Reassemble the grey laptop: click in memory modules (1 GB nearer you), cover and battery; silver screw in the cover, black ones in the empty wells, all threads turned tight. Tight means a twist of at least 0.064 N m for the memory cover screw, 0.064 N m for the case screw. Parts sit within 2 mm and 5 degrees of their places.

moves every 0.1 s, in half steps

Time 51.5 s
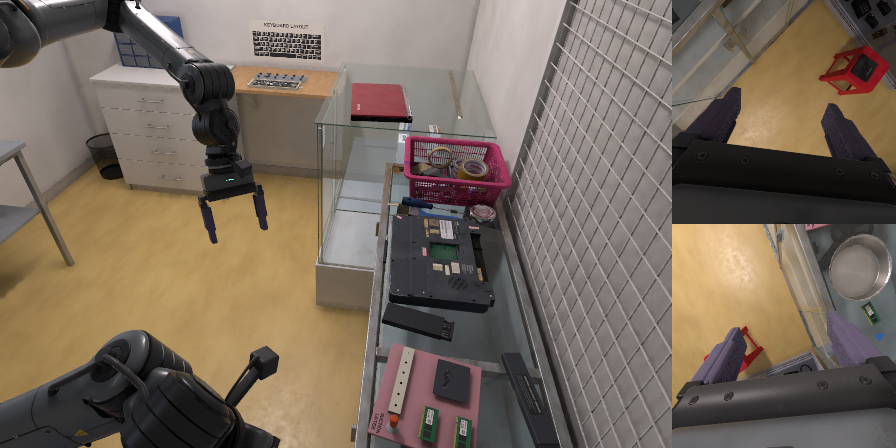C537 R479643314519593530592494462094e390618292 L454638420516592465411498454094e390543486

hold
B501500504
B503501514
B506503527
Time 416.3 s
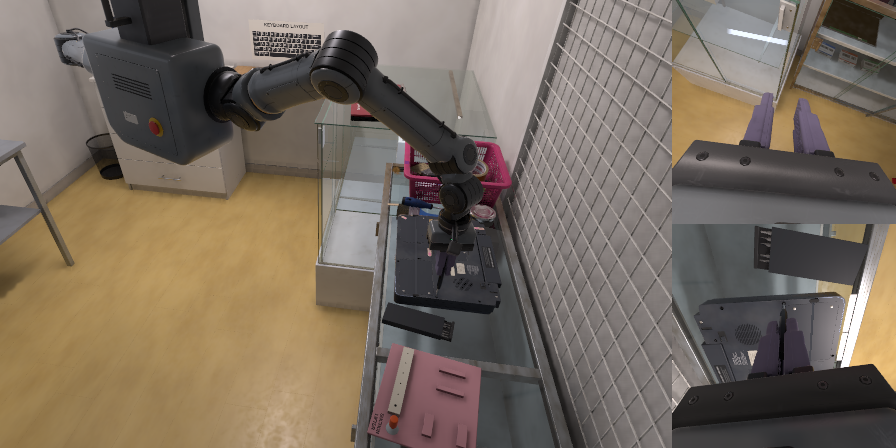C537 R567674433500600500400500502009e506557434 L407652649574567503505500400026e288601614

R500498498500392500500
R500500498500392498500
R498500500502392500500
R498500499500392500500
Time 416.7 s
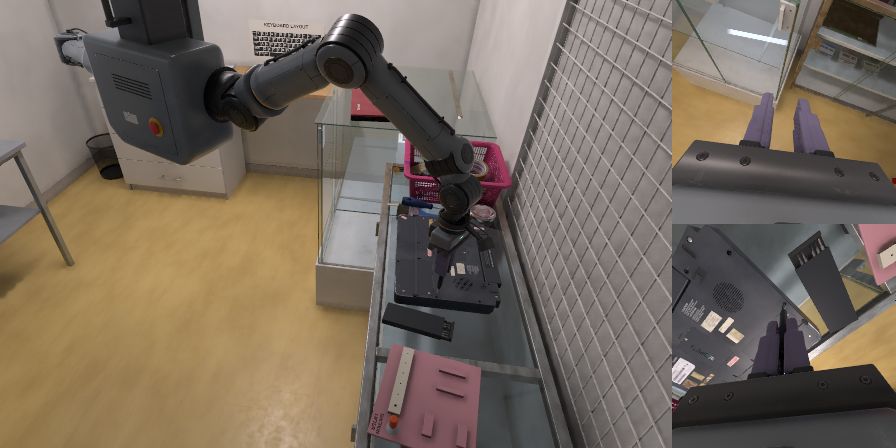C537 R567674432500600500432500427009e508552440 L407652649574567503505500400026e288601614

R501500498500392500500
R502500500500392500500
R500500500500392500500
R500500498500392500500
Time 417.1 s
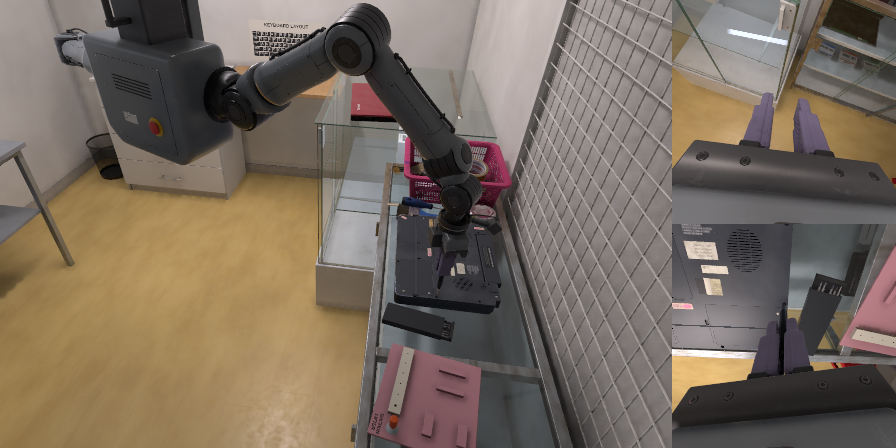C537 R567674432500600500519500402009e512549448 L407652649574567503505500400026e288601614

R500500498500392500500
R500498498500392500500
R502498500502392500500
R502500500502392500500
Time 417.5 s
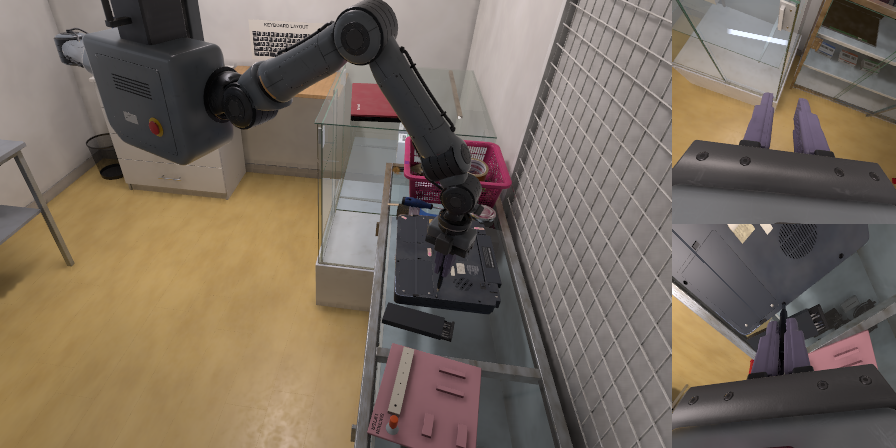C537 R567673432500600500586500448009e516548456 L407652649574567503505500400026e288601614

R500500500500392500500
R500500500500392500500
R502502500500400500500
R500504500500438500500
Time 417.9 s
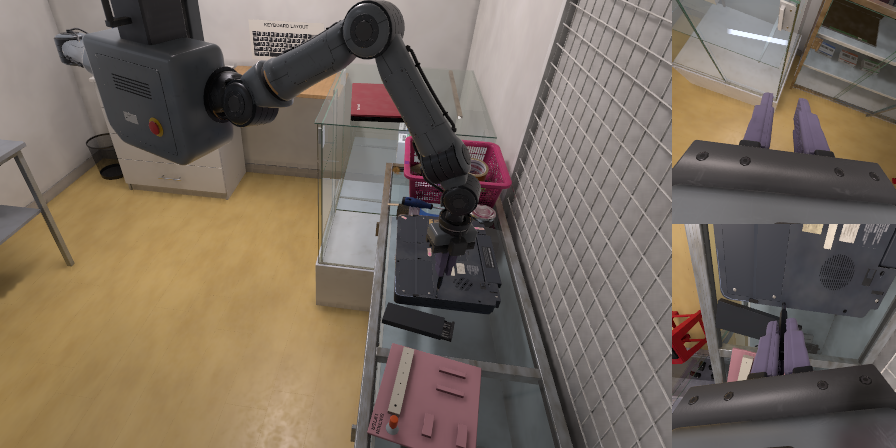C537 R567674432500600500596500527009e520549464 L407652649574567503505500400026e288601614

R500506502500486500500
R499506502500544500500
R498504500500588500500
R498504500500606500500
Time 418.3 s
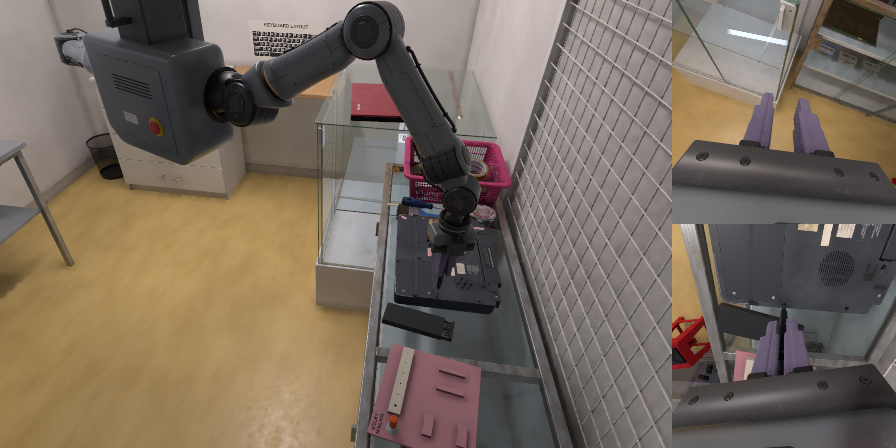C537 R567674432499600500599501512009e519549462 L407652649574567503504500400026e288601614

R498504500500610500500
R498504500500612500500
R496504501500612500500
R497504503500612500500
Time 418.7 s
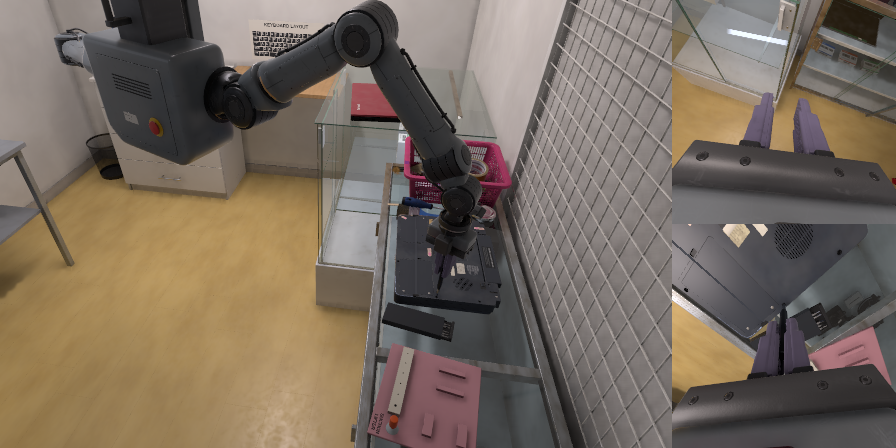C537 R567674432500600500569500427009e515548454 L407652649574567503504500400026e288601614

R497504503500610500500
R499504502502610500500
R499504502502612500500
R499504502500612500500
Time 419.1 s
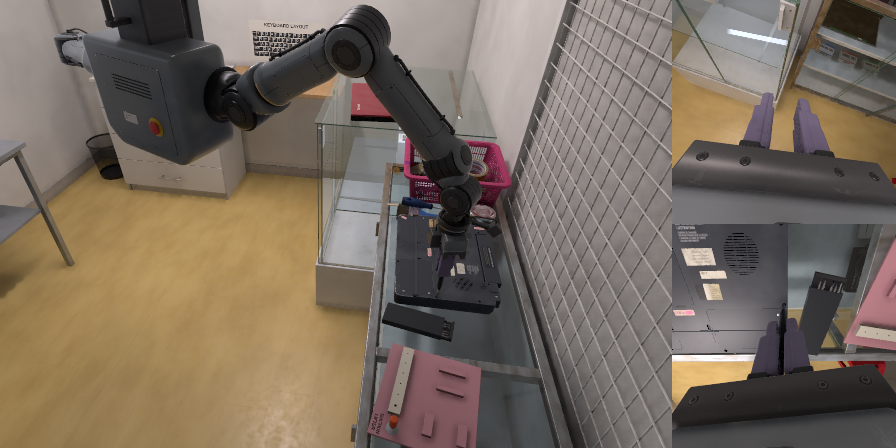C537 R567674432500600500492500400009e511550445 L407652649574567503504500400026e288601614

R499504502500610500500
R499504502500612500500
R499504502502612500500
R499504502502610500500
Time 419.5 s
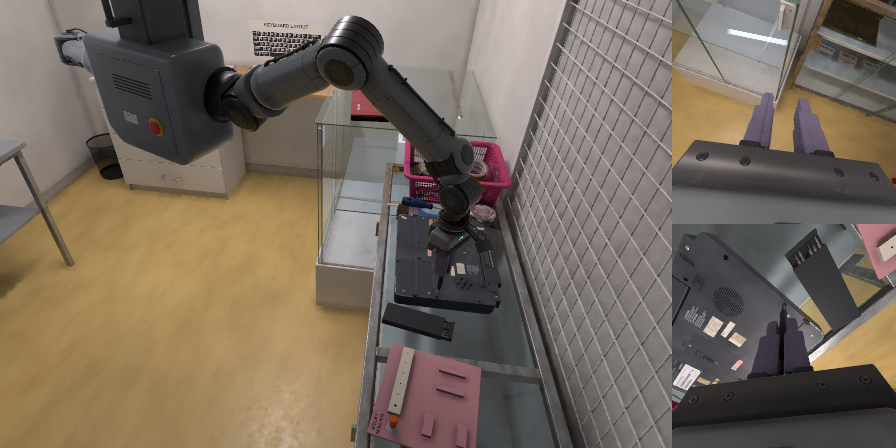C537 R567674432501600500421500439009e508554438 L407652649574567503504500400026e288601614

R500504502502610500500
R501504504502612501500
R501504504502612500500
R499504502500610500500
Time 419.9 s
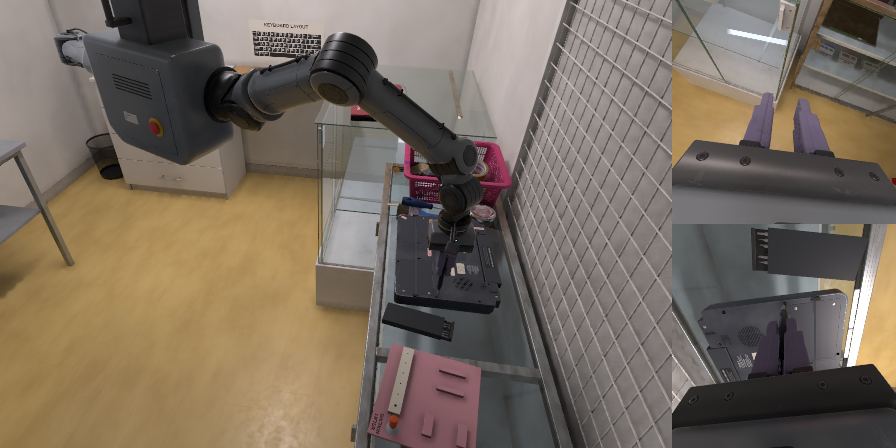C537 R567674433500600500400500508009e505559432 L407652649574567503504500400026e288601614

R498504500500610502500
R500504500502612501500
R498504500502612500500
R499504502500612500500
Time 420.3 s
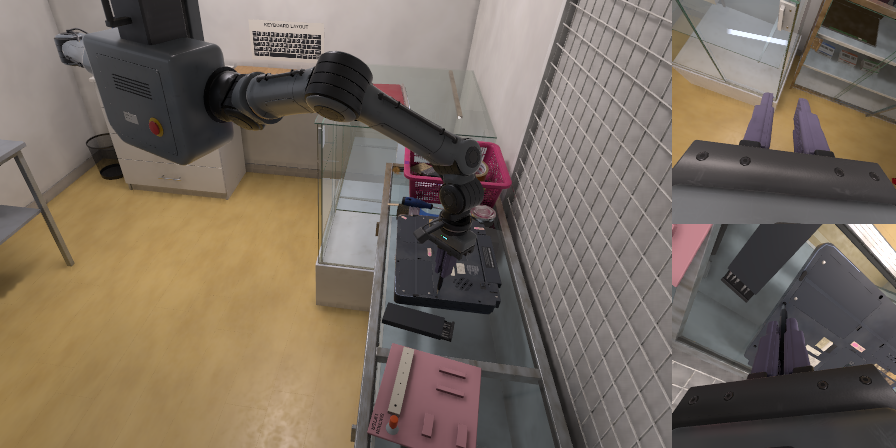C537 R568674432500600500439500579009e503564427 L407652649574567503504500400026e288601614

R499504502500610500500
R498504500502610500500
R498504500502612500500
R498504500502610500500
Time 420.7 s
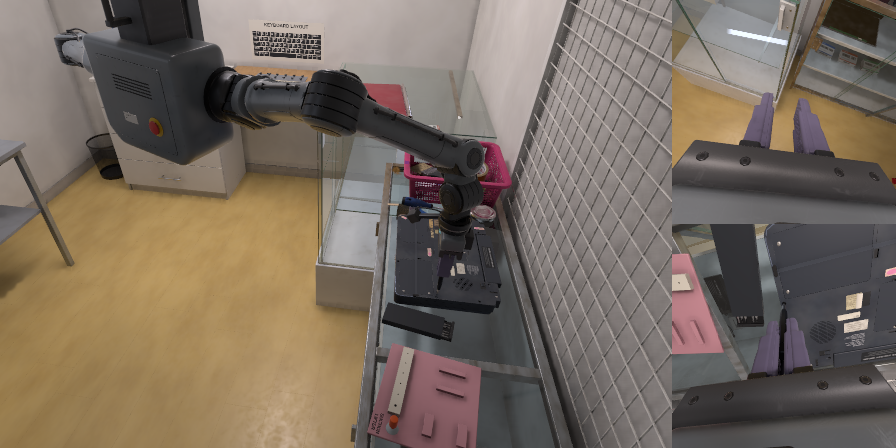C537 R567674432500600499529501596009e501570423 L407652649574567503505500400026e288601614

R499504502502602500500
R499504502502564500500
R499504502500524502500
hold
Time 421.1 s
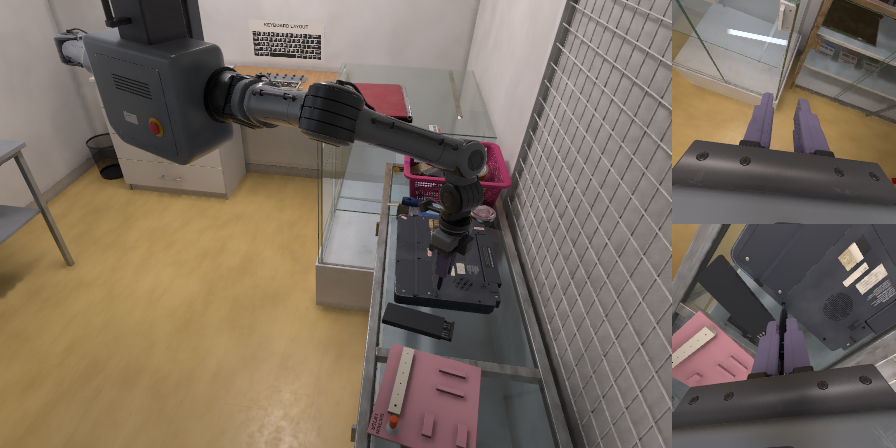C537 R567674432500600500570500572009e501573422 L407652649574567503504500400026e288601614

hold
R498500500
R498496500502494500500
R500496500502458500500
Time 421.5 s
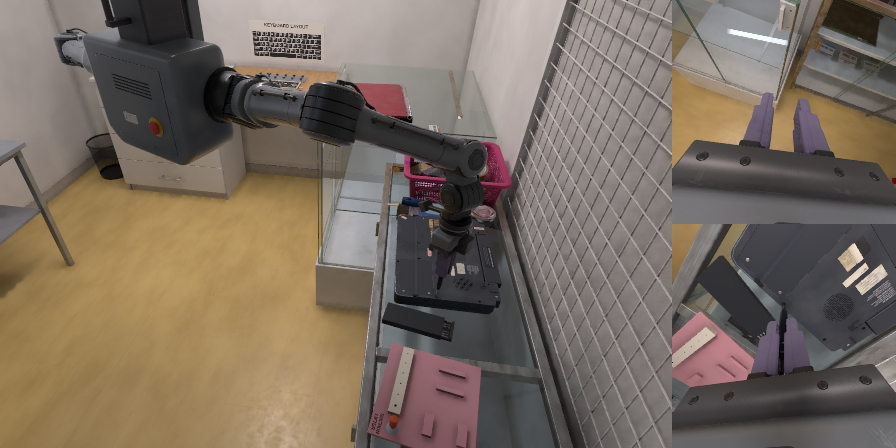C537 R567674432500600500570500571009e501573422 L407652649574567503505500400026e288601614

R500498500500418500500
R500498502500402500500
R500500502500400500500
R500500500500400500500e505480511
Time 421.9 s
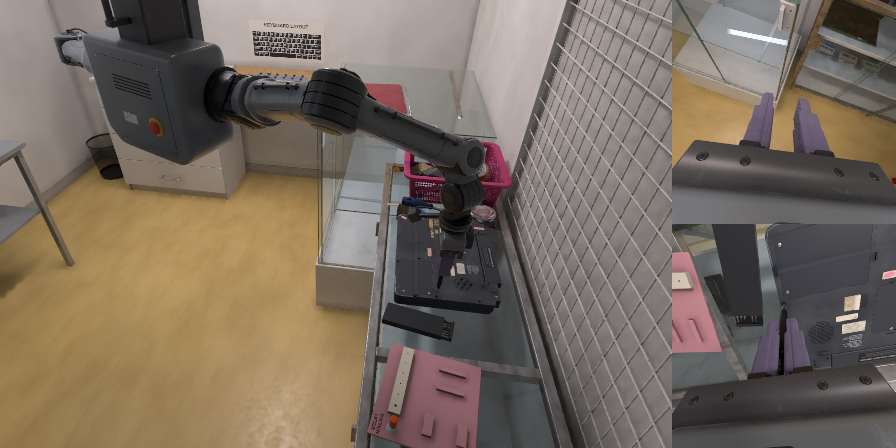C537 R567674432500600500516500599009e502568424 L407652649574567503505500400026e288601614

R500500500500398500500
R500500500500398500500
R500500502500400500500
R500498502500400498500
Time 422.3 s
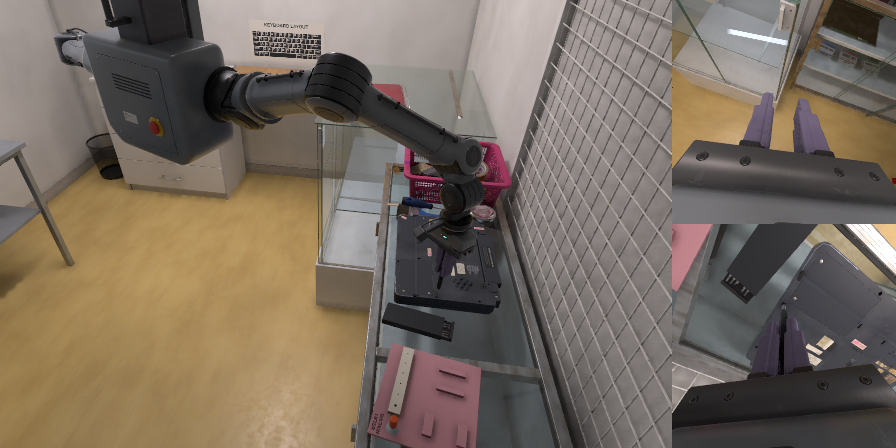C537 R567674432500600500442500582009e503564428 L407652649574567503504500400026e288601614

R498498500500398498500
R498500500500398500500
R500500500500400500500
R500500500500398500500
